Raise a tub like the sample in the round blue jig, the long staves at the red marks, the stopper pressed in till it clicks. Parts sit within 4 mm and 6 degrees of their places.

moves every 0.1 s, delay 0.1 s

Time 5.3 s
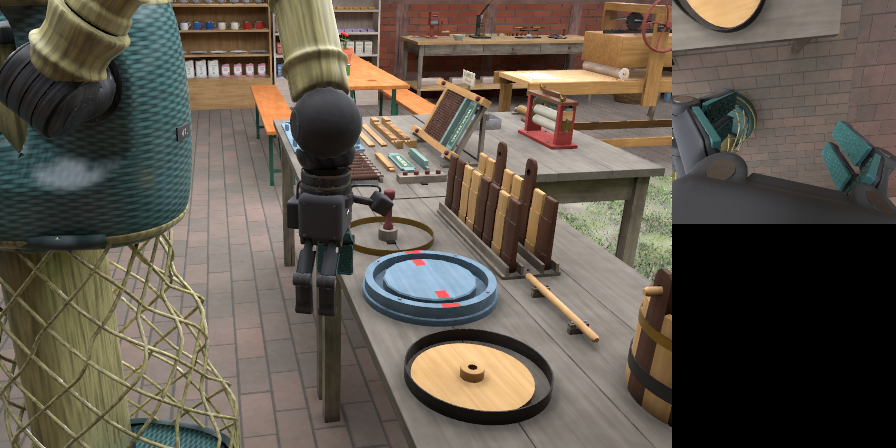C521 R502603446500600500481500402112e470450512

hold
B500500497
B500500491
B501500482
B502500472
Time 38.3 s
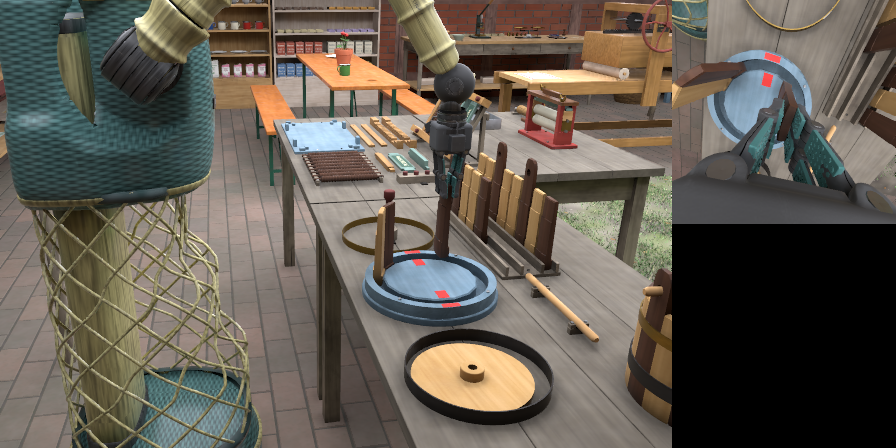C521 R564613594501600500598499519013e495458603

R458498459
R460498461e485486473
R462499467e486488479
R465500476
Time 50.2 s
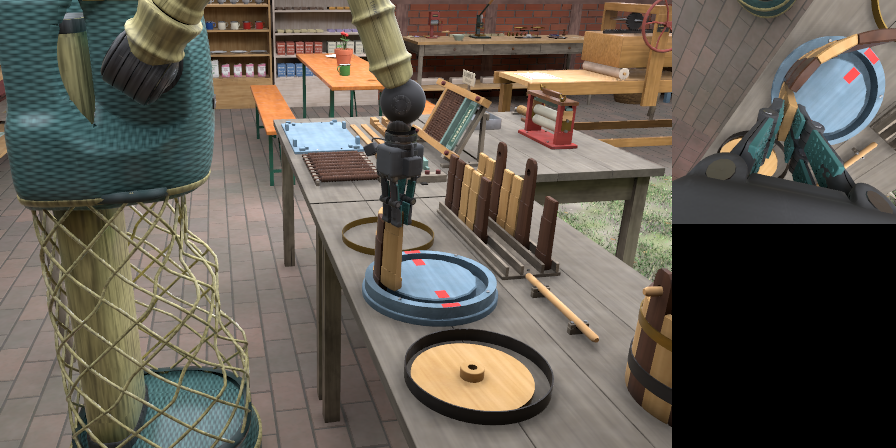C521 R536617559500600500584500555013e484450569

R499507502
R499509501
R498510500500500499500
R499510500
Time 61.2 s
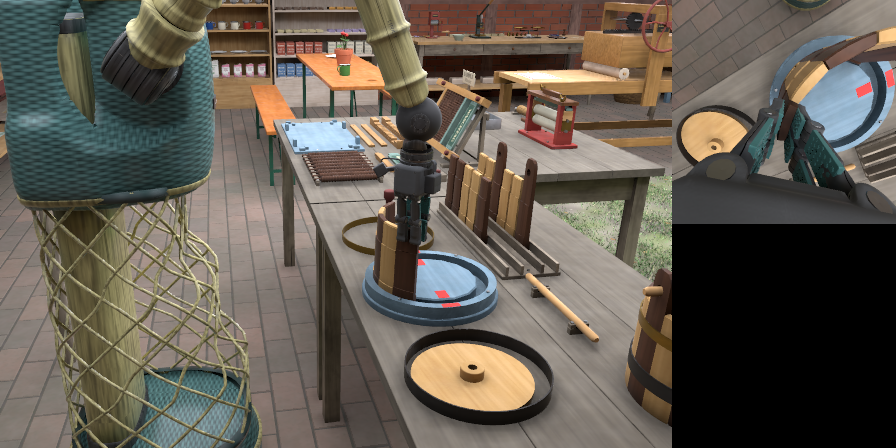C521 R543624552500600499556501583013e490458559

R499502501
hold
hold
hold
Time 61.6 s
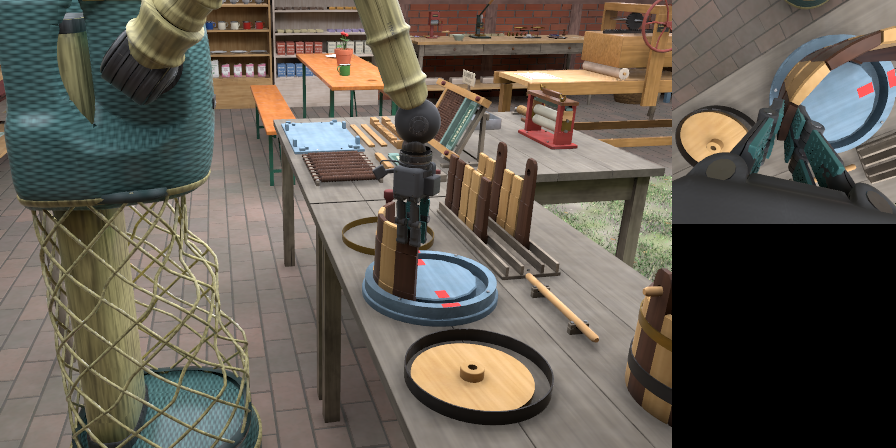C521 R543625552500600499556501583013e490459559

R500501500501500500517
hold
hold
hold
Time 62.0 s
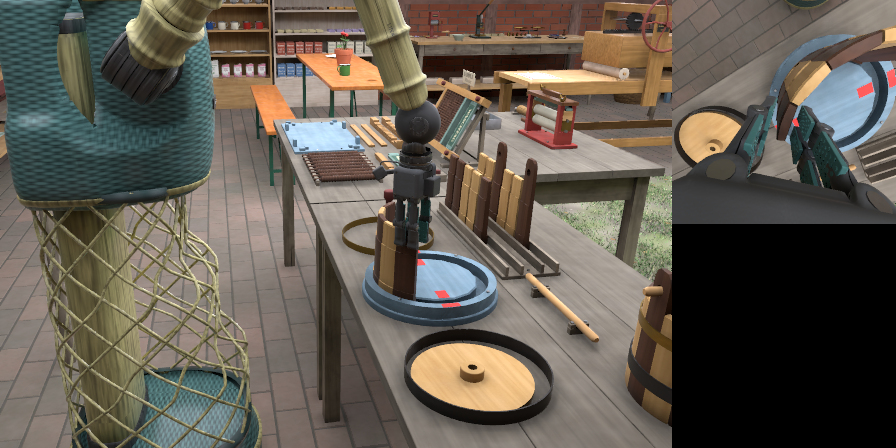C521 R543625552501600500556500583030e490459558

hold
hold
hold
R500498500
R500496501
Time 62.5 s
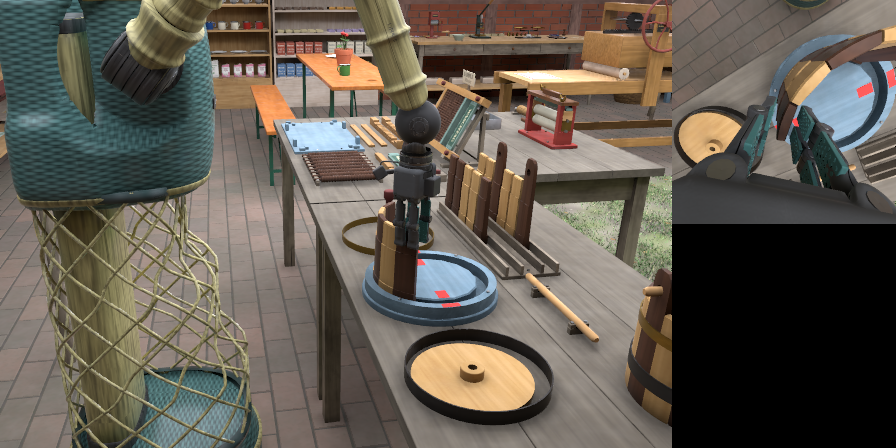C521 R543625552500600500556500583030e490459558

R499493501
R499490501
R500485501
R502481503
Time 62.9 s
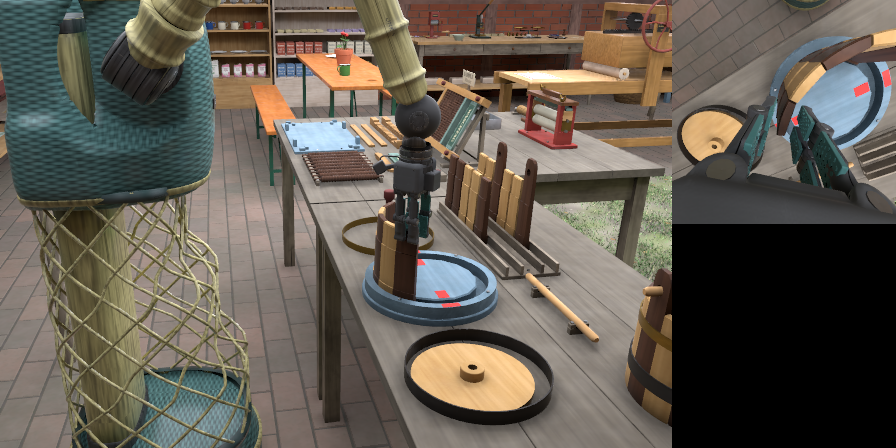C521 R543622553500600500556500583030e488457558

R508482514500503501500e496490517
R515486527500506501500
R520490538499507500500
R522494544499509500504
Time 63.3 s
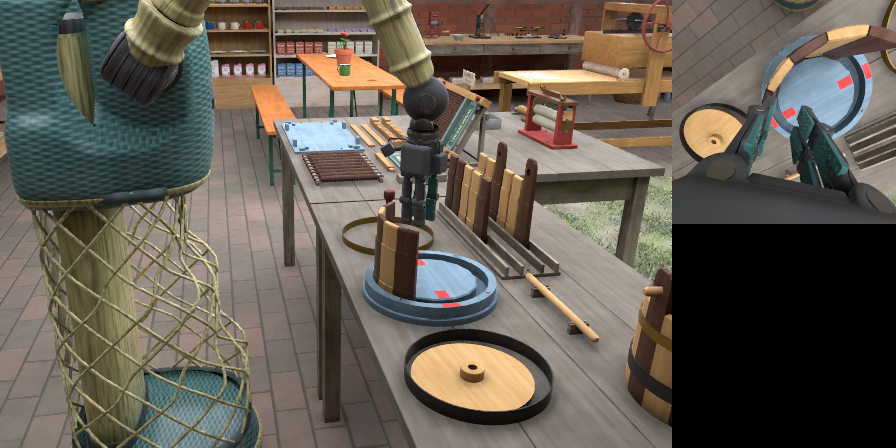C521 R548615560500600500561500579030e487453564

R524496549500510500500
R526497553500511500500
R527498556500512499500e511507548
R527499558500512499500e510510549
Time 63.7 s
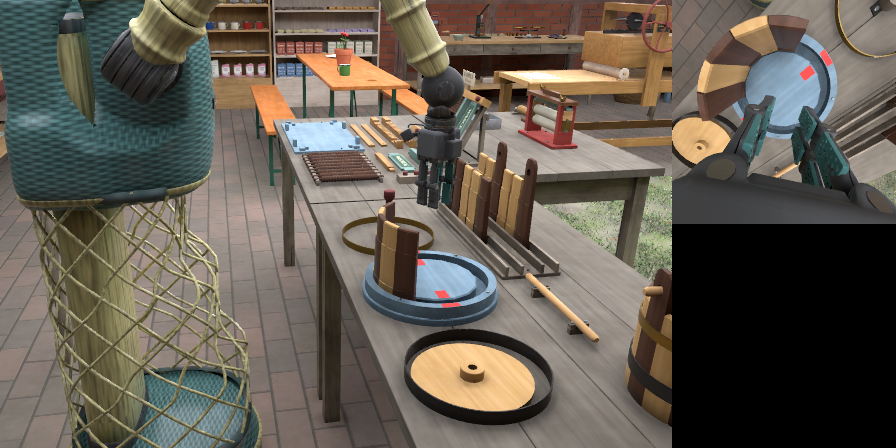C521 R559613582500600499573501568034e492455582

R527498558501512500500e509511547
R527498556501512500500
R528498556500511499500
R528499557500512499500
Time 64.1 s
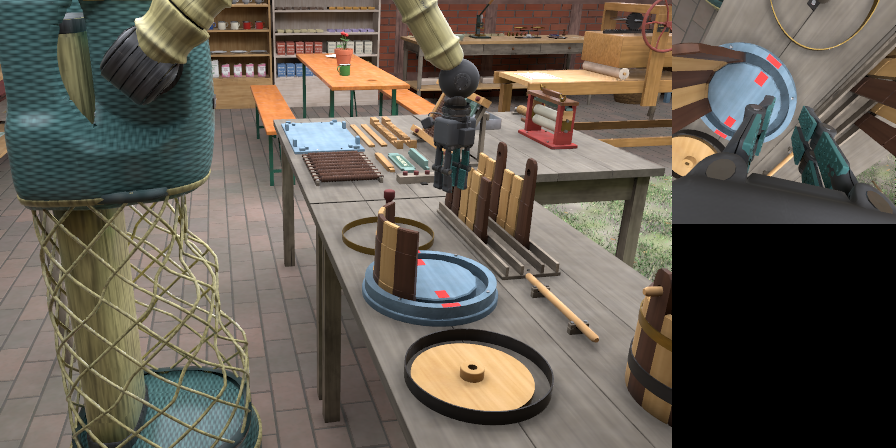C521 R571612607500600499584501554034e496460604

R528499558501512499500e505519544
R527500557501512500500
R527499555500511500500
R527499554500511499500
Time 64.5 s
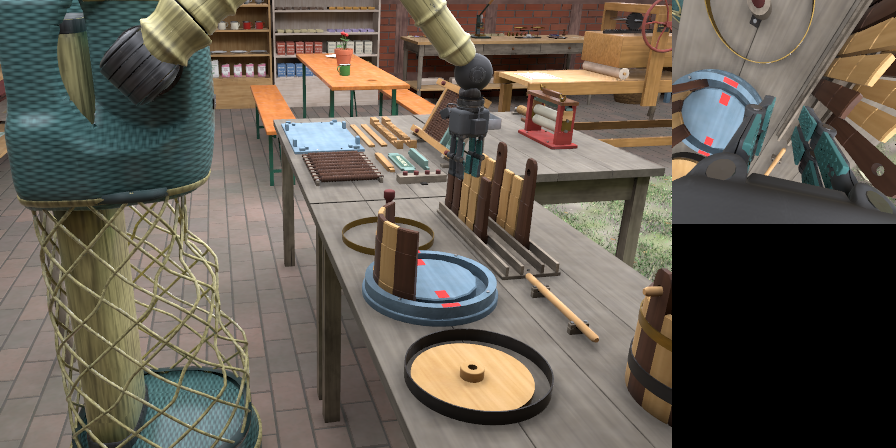C521 R584612632499600499593501538034e499468624

R524501550500510499500e507521523
R521501544500509499500e510519510
R518502535501508499500e510517503
R514504526501506499500e510515500
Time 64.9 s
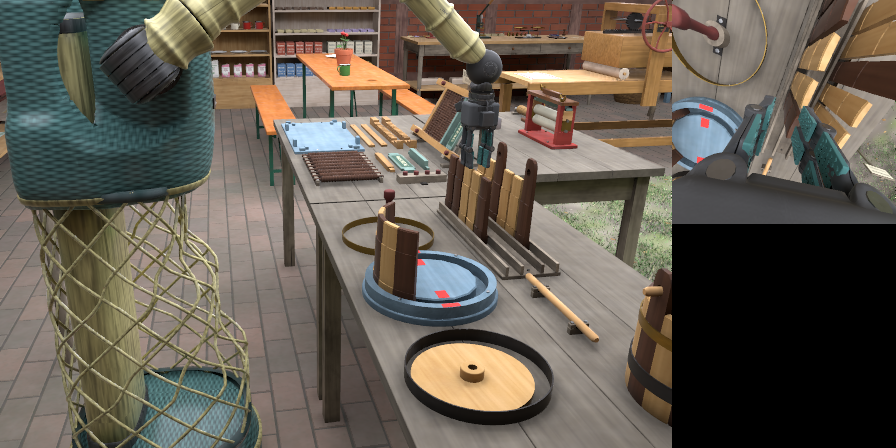C521 R595612653500600499597500524034e503478635

R508506517e509510496
R504507508500502500500e507507495
R501505503
R500502500
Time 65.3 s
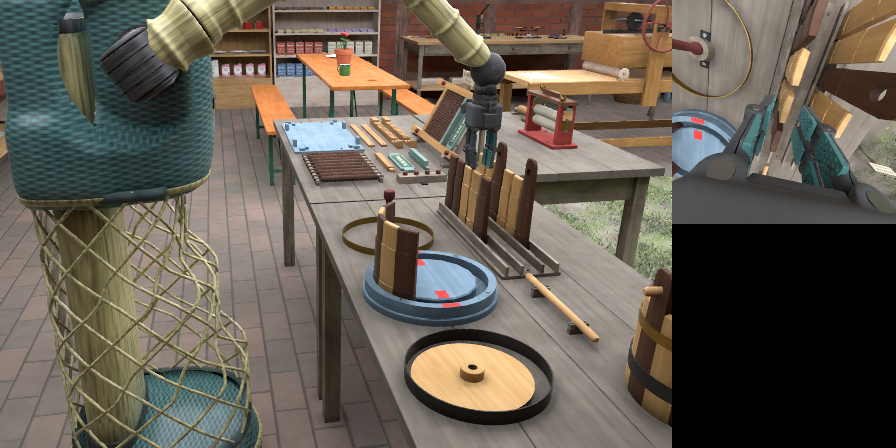C521 R598615660500600499598500519034e506483635

hold
hold
hold
R500510499
R500519499
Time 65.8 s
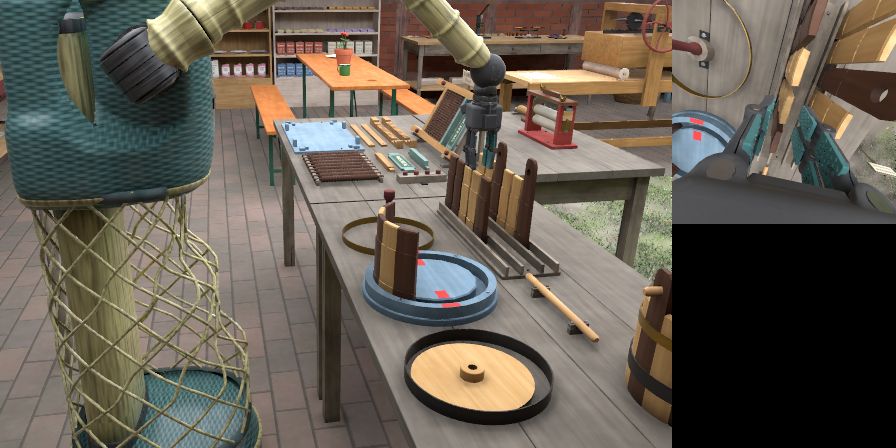C521 R598616660500600499598500519034e507484635

R500522500
R500519500
R499514500
R499508500
